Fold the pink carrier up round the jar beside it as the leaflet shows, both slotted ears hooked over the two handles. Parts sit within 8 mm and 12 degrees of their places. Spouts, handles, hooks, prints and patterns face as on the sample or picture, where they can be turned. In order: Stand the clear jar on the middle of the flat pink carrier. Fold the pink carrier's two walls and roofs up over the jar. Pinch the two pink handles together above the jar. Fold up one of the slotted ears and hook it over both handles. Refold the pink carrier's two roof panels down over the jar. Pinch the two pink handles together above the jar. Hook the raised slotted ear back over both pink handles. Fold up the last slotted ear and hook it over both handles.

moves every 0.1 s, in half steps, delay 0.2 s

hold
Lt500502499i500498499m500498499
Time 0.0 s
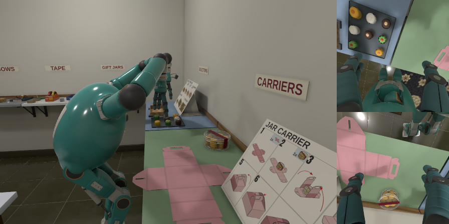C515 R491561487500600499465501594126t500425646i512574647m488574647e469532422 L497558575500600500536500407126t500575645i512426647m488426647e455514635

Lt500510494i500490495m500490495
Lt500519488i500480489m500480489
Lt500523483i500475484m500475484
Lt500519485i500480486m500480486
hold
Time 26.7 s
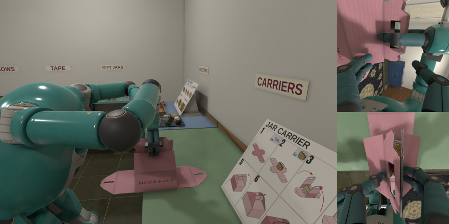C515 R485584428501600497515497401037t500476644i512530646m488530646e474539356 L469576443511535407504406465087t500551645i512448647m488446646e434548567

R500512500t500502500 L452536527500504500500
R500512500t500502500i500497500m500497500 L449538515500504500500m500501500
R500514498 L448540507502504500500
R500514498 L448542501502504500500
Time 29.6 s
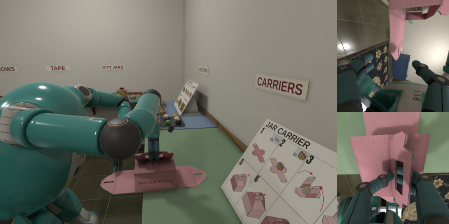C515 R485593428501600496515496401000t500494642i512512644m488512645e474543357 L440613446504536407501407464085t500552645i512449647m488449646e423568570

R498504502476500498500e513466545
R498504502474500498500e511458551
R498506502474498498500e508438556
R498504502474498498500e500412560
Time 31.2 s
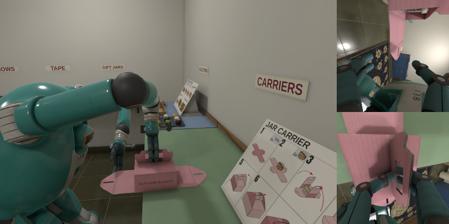C515 R485594428505592460513460409000t500495641i512512645m488512645e475520379 L440613446503536407501407464085t500552645i512449647m488449646e423568570

R502500500514500501500t500502500i500496499m500496499
R502500498520500503500t500501500i500497499m500497499
R502498496526500504500t500500501
R502498496528500504500t500499500i500498499m500498499
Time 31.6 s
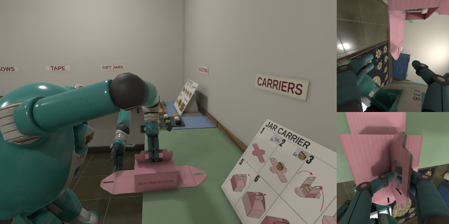C515 R485594428504595469514469406001t500495642i512513645m488512645e475520373 L440613446503536407501407464085t500552645i512449647m488449646e423568570

R502500496528500504500t500499500
R502500496528500504500t500501500i500498500
R502500496522500503500i500499500m500499500
R500500498514500501500
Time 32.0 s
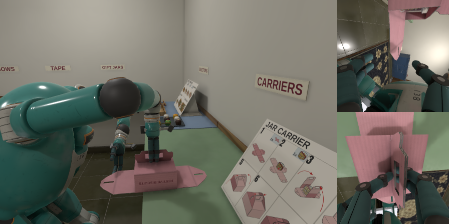C515 R485594427501600490515490402002t500493643i512512645m488512645e472522360 L440613446503536407501407464085t500552645i512449647m488449646e423568570

Rt500501500
R500500500502500500500i500499500
hold
hold
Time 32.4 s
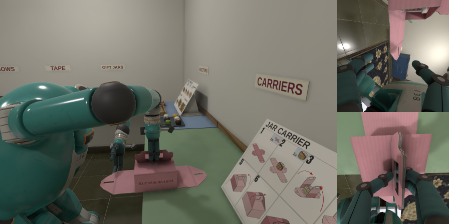C515 R485593427501600497515497401002t500493644i512512645m488512645e471523356 L440613446503536407501407464085t500552645i512449647m488449646e423568570

R500502500
hold
Rt500502499i500498500m500498500 L500500498
R500502500496500500500t500506498i500496499m500495499 L501500482
R500504502494500500500t500506497i500495498e505494518 L502500462
R500504502490500499500t500507497m500495498e506488524 L502502442498498500500
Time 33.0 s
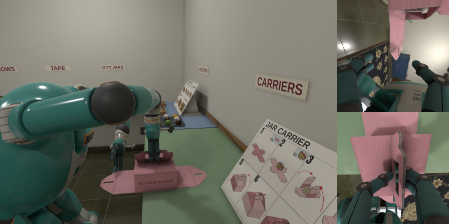C515 R485593427501600496515496401001t500493643i512512646m488512646e471523357 L440613446503536407501407464085t500552645i512449647m488449646e425569569

R500502504486500499500i500495498m500494498 L506502431
R500502504486500499500 L506490431498496500500
R500504502488500499500 L504478442
R500504500490500499500 L504458462e516530463
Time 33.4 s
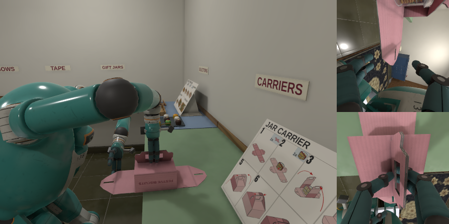C515 R485594428501599488515488402000t500495643i512512646m488512646e473521363 L441613433504535406501406465085t500552645i512449647m488449646e424589559

R500504502494500498500 L505440480e525500478
L509428491502500500500e533482486
L516424495504500500500e541470487
L524426494506498500500e549460487
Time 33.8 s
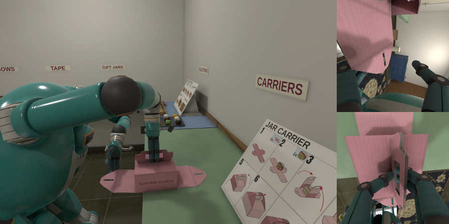C515 R485594428502598482514482403000t500495643i512512646m488512646e474520366 L442603425505535406502406465085t500552645i512449647m488449646e428592553

L532430496506498500500e551454487
L540440499504496500500e544454491
L546452501504494500500e534458494
L544464501504492500500i500502500
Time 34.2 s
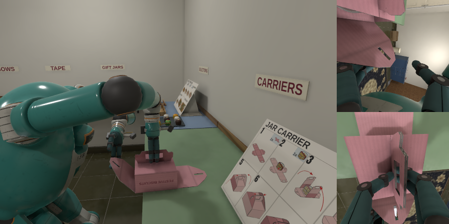C515 R485594428502598482515482403000t500495643i512512646m488512646e474520366 L447588425506539408502408461085t500552645i512449647m488449646e438583550

L538474502502492500500
L528484502502494500500
L520490503500496500500
hold
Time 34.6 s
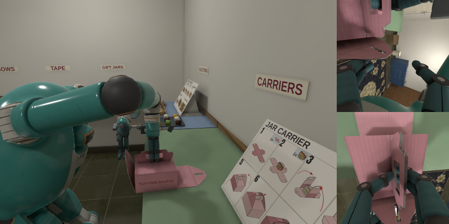C515 R485594428502598482515482403000t500495643i512512646m488512646e474520366 L456580425511541409505409459085t500552645i512450646m488449646e442577549

hold
hold
R498500500496500500500 L502500502496492498500
R498500502494500498500 L502498504494484496500
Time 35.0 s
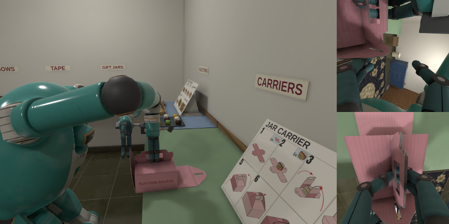C515 R485594428502598482515482403000t500495643i512512646m488512646e474520366 L458580425512541409506409460085t500552645i512450646m488449646e442577549

R498502504490500499500 L502498506490480497500
R498500504488500499500 L503500508488478497500
R498500504488500499500 L502500506490480499500i500499500
R498502504492500499500 L502498504494486498500
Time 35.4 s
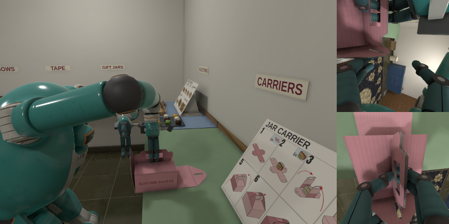C515 R485594428503597477515476404000t500495643i512512646m488512646e474520370 L459579426524535409508406466084t500552645i512451647m488449646e437587549

hold
R500502500498500500500
L500500500500498500500
hold
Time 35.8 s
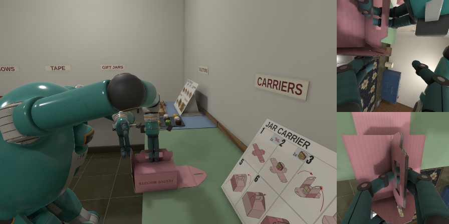C515 R484594429504596472514472405000t500495643i512512646m488512646e475520373 L460579427531531410510405470085t500552645i512450647m488449646e434591547

L500502500500500500500
hold
hold
hold
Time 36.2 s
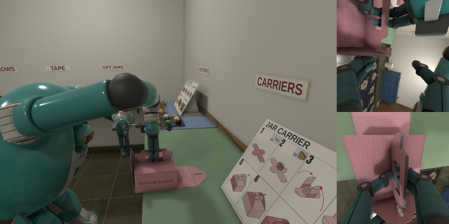C515 R484594429504596472514471405000t500495643i512512646m488512646e475520373 L460579427532531410510405471085t500552645i512450647m488449646e434592547

L504500502
L510500501e506488506
L514500501
L516500503
L518498503
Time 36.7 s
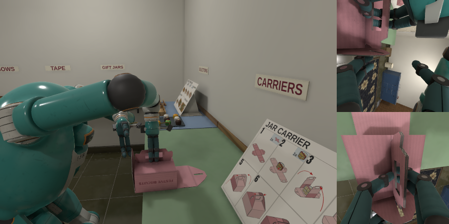C515 R484594429504596472514471405000t500495643i512512646m488512646e475520373 L461579427532531410510405471085t500552645i512450647m488449646e435590548

L518498503
L514500503
L512500501
L510500501i500501501
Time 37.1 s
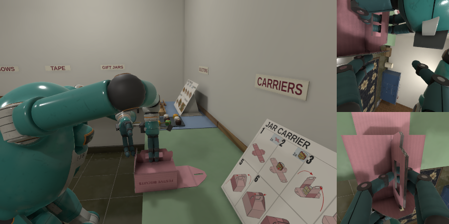C515 R485594429504596472514471405000t500495643i512512646m488512646e475520373 L464579428531531410511405471085t500552645i512449646m488449646e435588549

hold
hold
hold
L510502501
Li500502500
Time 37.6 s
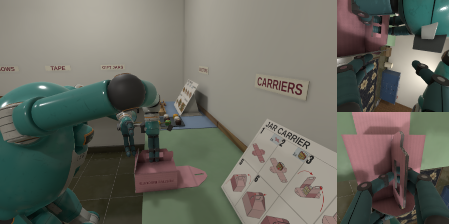C515 R485594429504596472514471405000t500495643i512512646m488512646e475520373 L464579428531531410512405471085t500551645i512448647m488449646e436588549

L512502501
L512500501
hold
hold
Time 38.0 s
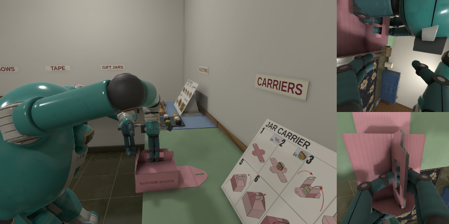C515 R485594429504596472514471405000t500495643i512512646m488512646e475520373 L465579428531532410512405471085t500551645i512449647m488449646e436588549

Li500502500
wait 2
L502500502502502496500
Rt500504498i500496499m500495498 L496500502504506496500
R498500498504500502500t500501500i500499500m500498500 L488500503506510498500
R500498494510502501500t500499500i500501500m500501500 L480500505506512500500i500502500
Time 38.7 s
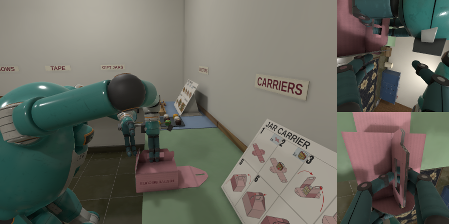C515 R485594429504596472514471405000t500495643i512512646m488512646e475520373 L465579428530532410511405470085t500551645i512449647m488449646e436586550

R503496492516502501500t500498500i500502500m500502500 L480500503504510500500i500501500
R505496490520502503500t500497500i500503500m500504500 L484500501504508500500i500499500
R507494488522502503500t500496500i500505500m500505500
R507494490524502502500t500489501i500505500m500505500 L496502500
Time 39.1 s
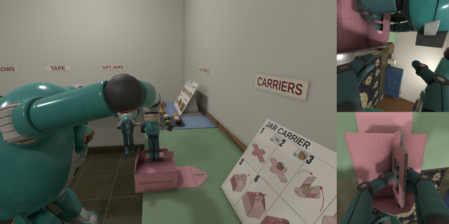C515 R485594428503598480514480403003t500493643i512514646m488513646e473520366 L461579429524535409509406466084t500552645i512451647m488449646e437582552

R505496492518502503500t500488502i500503500
R504496496512500501500t500489502
Rt500495501
R500500500502500500500
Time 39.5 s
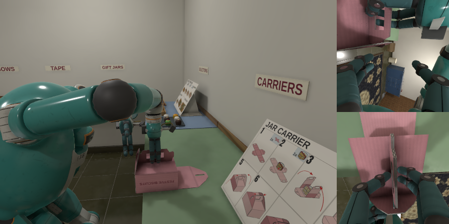C515 R486593426500600495513495401018t500483645i512519646m488518646e471522356 L460579429523536410508407465085t500552645i512450647m488449646e437581552

R500500500
hold
hold
R500502500t500504500i500496500m500496500 L499500520
R500502498 L501504542502500502500e475466546
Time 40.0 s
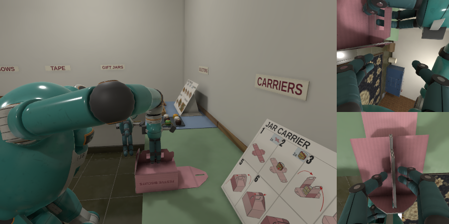C515 R486593426500600497513497401022t500480645i512519646m488519646e471522356 L461579429523536410508407465085t500552645i512450647m488449646e437581552

R498502498t500504500m500496500 L504508564506498502500
R498504498t500504500i500496500m500496500 L511510573506498502500
Rt500504500i500496500m500496500 L525512575506498502500
Rt500504500i500496500m500496500 L539514572506498502500
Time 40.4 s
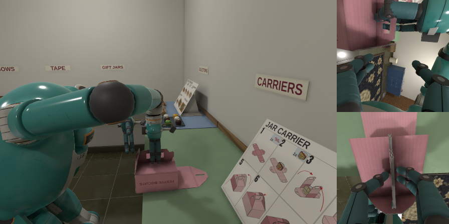C515 R486593426501600497513497401014t500484645i512515646m488515646e471522355 L461580439523539411509408462085t500552645i512450647m488449646e429572564

Rt500504500i500496500m500495500 L550516563506496502500
Rt500499500i500496500m500495500 L562516554506496502500
Rt500499500i500496500m500495500 L571516541506498502500
R502498500i500496500m500495500 L576518533506498502500
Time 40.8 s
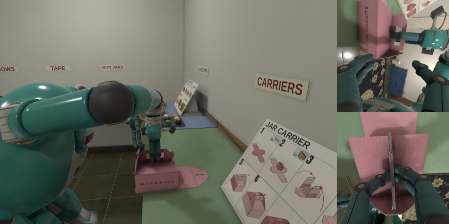C515 R486593426501600497513497401006t500487645i512511646m488510646e471522355 L470584454525543413511410459085t500552645i512450647m488449646e422563572

R502494500i500496500m500496500 L580518523506496502500
R500488500t500502500i500499500m500499500 L581518517506496502500
R500482500t500509497i500496498m500495497 L581518513506496502500e536510474
R502478502t500515494i500491496m500490495 L581522511504494500500e536510472
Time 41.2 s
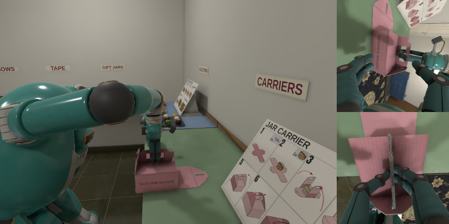C515 R486592426500600497513497401003t500486645i512506646m488506647e470522355 L487587461526547415514412455085t500552645i512450647m488449646e427565568

R508474501t500516492i500489494m500488493 L581524507502492500500
R514472501t500512495i500491496m500490496 L582526503502490500500
R522474501t500511495i500492496m500491496 L580526499502488500500
R528476502 L580526497502490500500
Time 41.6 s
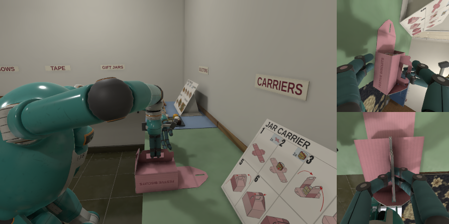C515 R487588426500600497513497401000t500494643i512502644m488501644e470520356 L505592463529549418516413454085t500552645i512450647m488449646e435569561

R530482504m500491496 L580528493502490500500
R532486504 L579528487500490500500
R530492504i500491496 L573528479500490500500
R526496502 L564526474502490500500
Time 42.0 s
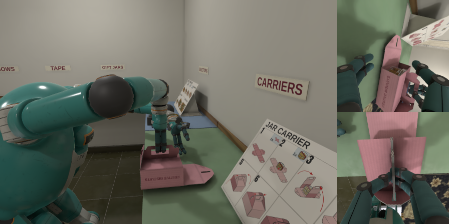C515 R493583427500600497513497401000t500495643i512502644m488501645e471519358 L523598462535550420520413455085t500552645i512450647m488449646e443573551

R518498501e500494506 L548520475502492500500
Rt500511494m500490495 L533514482502494500500
R502496502 L517506491
hold
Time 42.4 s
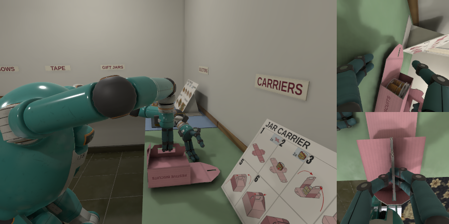C515 R498583427500600497513497401000t500495643i512501644m488501645e471519359 L535603456539550423523413455085t500552645i512450647m488449646e450574541

L500502500
hold
hold
hold
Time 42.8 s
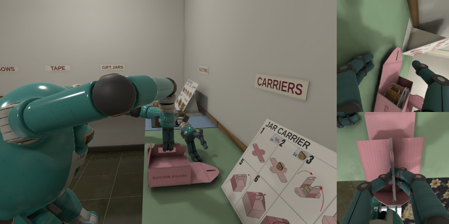C515 R498583427500600497513497401000t500495643i512501644m488501645e471519359 L537603456540551423523414455084t500552645i512450647m488450646e450574540

R500492500 L500502496
R500484500 L501500488i500499500m500499501
R500478500 L504500470
R500478500 L509500449
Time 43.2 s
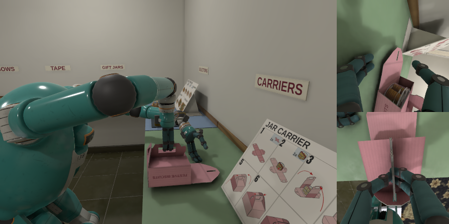C515 R498582427500600497513497401000t500495643i512501644m488501645e471518359 L537604455540551423523414455084t500552645i512450647m488450646e451574540

R500484498 L512500431i500498500m500498500
R500490500 L513500423i500499500
R500498500 L513500429498498500500
R500506500 L512498443498500502500
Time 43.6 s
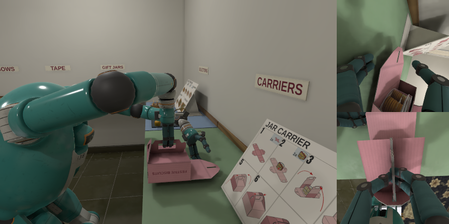C515 R498578427500600497513497401000t500495643i512501644m488501645e470517359 L539603444539551423523414455084t500552645i512450647m488450647e456573530

R500518500 L510494467496502504500m500498499
R500528500 L505488486496502506500
R498534500 L504482498497502508500
R498532502 L504474500495504510500
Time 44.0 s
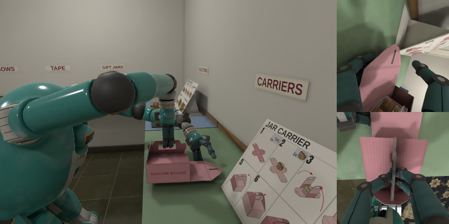C515 R498581427500600497513497401000t500495643i512501644m488501645e471519359 L541603433538550422525414456085t500552645i512450647m488449647e459573522

R500526500 L502466500493506516500m500501500
R500518500 L500458500491508521500
R500514498 L494456500491512523500
Rm500491496 L490456499490514525500m500504501
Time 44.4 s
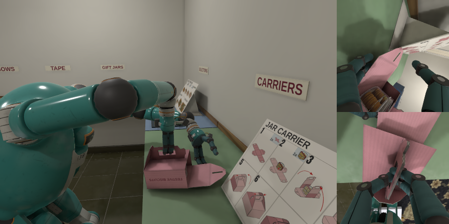C515 R498587427500600497513497401000t500495643i512501644m488500644e472521359 L541597433530550419532415459086t500552645i512449647m488447646e461569519

L492472499493510516500m500506501
Lm500506501
Lm500506501
R500500500 L500500500500500500500
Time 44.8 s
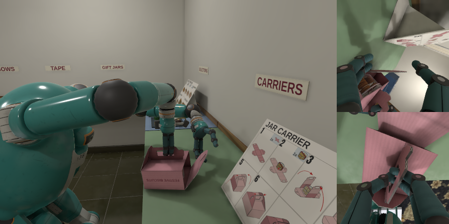C515 R499588427501600497513497401000t500495643i512501644m488500644e472522359 L540590433517549414540417461086t500551645i512449647m488447646e462565515

Rm500492496 Lm500505500
Rt500510494m500493496
Ri500493496 Lm500504500
Rt500509494
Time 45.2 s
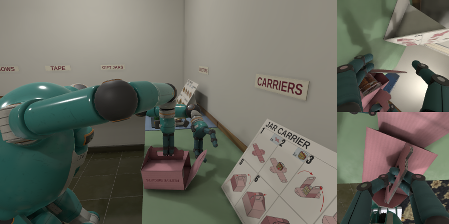C515 R498588427500600497513497401000t500495642i512501644m488500644e472522359 L540590433516548414539417461084t500552645i512449647m488451647e462565515

Ri500493497
R502502500t500505496i500497498m500497498 L500504500m500502500
R506504498t500495500i500507501m500508501 L502510500
R510508497t500486503i500516503m500518503 L504518498
R512510495t500484503i500518503m500520503 L506524498m500501500
R512508495500502500500t500488503i500516502m500517503 L508526499
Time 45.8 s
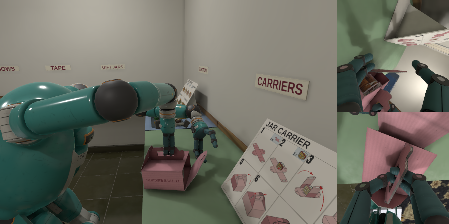C515 R500589427500600497513497401000t500491642i512506645m488504644e472522359 L540592433516548414539417461084t500552645i512449647m488451647e462566514

R510506495500506498500t500495501i500511501m500513502 L510526501
R504504496500514498500m500510502 L514524505m500499500
R500504496500524500500 L519524509m500499500
R496504494500530500500t500501500i500503500 L517522517502498498500
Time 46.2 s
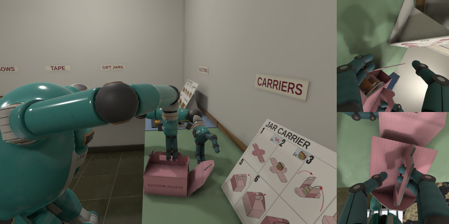C515 R501590426501600497508497400023t500479645i512521646m488518646e472523359 L542598433516548414540417461084t500552645i512449647m488452647e463567509

R492504495498534500500i500502500m500505502 L512518525503496492500m500499500
R492506497498530500500i500500501e494468506 L502512538505492488500
R490510501500522502500i500499501m500502502 L495506544507492484500
R492512501500520500500i500498501m500501502 L487504549507492482500m500499500
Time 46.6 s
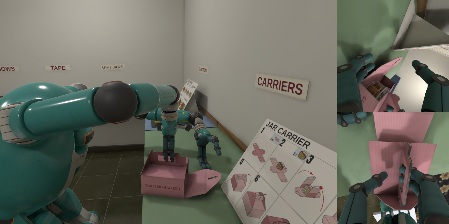C515 R501590425500600496485496401024t500480645i512522646m488521646e471520359 L545601438521549416536416460084t500552645i512449647m488451647e462569512

R494518496500514500500i500498501m500500502e475402546 L483504551509490479500
R498520494500510500500i500499501e482438531 L481504553509488479500
R496522496m500501502e495482512 L485504543507490484500
R498518498e500498504 L490504527505494490500
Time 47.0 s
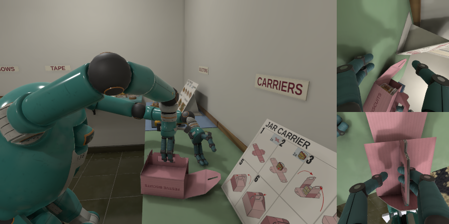C515 R500592425500600496475496403021t500480645i512518647m488519647e468506366 L542602450535550421527414457085t500552645i512449647m488450647e455573531

R498518498 L497500510502498494500
hold
Ri500504501
Rm500505502
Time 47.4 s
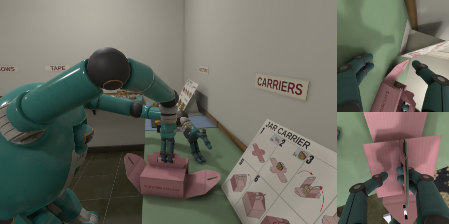C515 R500592425500600496474496403018t500480645i512515646m488516646e468505367 L540603453540550423523413456085t500552645i512449647m488450647e453574536

Ri500506502m500506502 L500500500
hold
Ri500507502m500507502 L496498502500502500500
R498512496m500507502 L481488511500510500500
R498510496i500507502m500507502 L459476523498518500500
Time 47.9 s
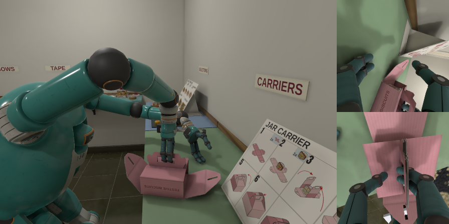C515 R500592425500600496474496403018t500480645i512515646m488516646e468505367 L540602454540550423523413456085t500552645i512449647m488450647e452574536

R498506496i500508502m500507502 L436468530496526498500
R500504498m500507502 L418464533494532498500
R500502500 L408464532494536498500
Ri500505502 L404466526494536498500
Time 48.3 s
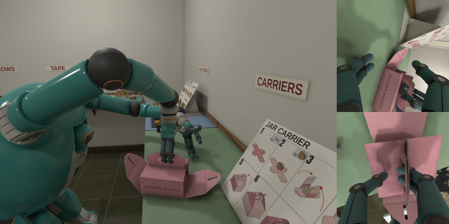C515 R500592425500600496474496404022t500480645i512519647m488520647e468505367 L527596459526547416514412455085t500552645i512449647m488450647e447574545

Ri500503501 L401472522494532500500
R498502498i500502501m500501500 L401476518494526500500
Ri500501501m500499500 L399478513492518501500
Ri500500501 L398480507492512501500
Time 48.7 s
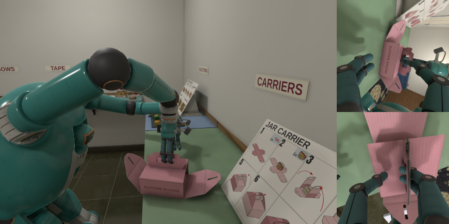C515 R500592425500600496474496404025t500480645i512522648m488523648e468505366 L505590464507544410503410456085t500552645i512449647m488450647e438574556

Rm500498499 L400482499492508501500
Ri500499500m500497499 L403480486492506501500
Rm500496499 L408480470492506501500
Ri500499499 L415482453492506501500
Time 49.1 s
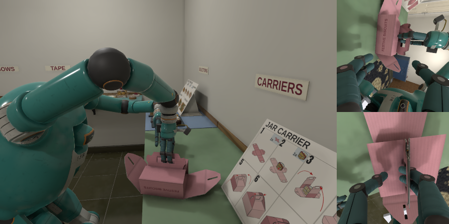C515 R500592425499600496474496403023t500480645i512520648m488521647e468505366 L483585464501539408501408461085t500552645i512449647m488450647e426575565

Rm500497499 L428484437490506501500
Rm500497499 L441486424492506501500
Ri500501500 L456490413492506501500
L472492410492504501500e551508459
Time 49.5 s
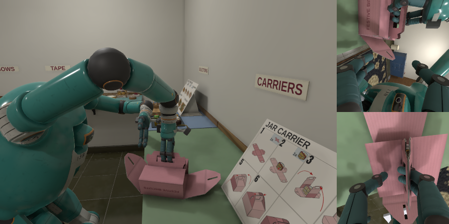C515 R500592425499600496474496403021t500480645i512518647m488519647e468505366 L467582451497533406499406467085t500552645i512449647m488450647e425577565

L491492418494500500500e553502456
Rm500498500 L506492431498496500500
L519494449498494500500
L528496466500494500500
